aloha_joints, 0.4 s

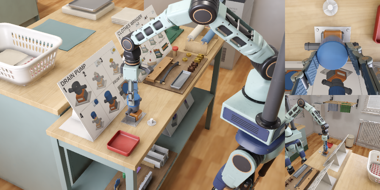R joints -56 45 -32 94 29 50 159, 472 300 125, 0 0 -100, -56 83 0, 58. Torso joints 441. Camera -443 1108 1051, 58 -55 -60, -69 -73 0
[-0.986, 0.788, -0.553, 1.637, 0.509, 0.866, 2.769, 0.42, 0.441]

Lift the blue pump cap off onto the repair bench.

[-0.869, 0.742, -0.381, 1.644, 0.347, 0.822, 2.139, 0.35, 0.441]
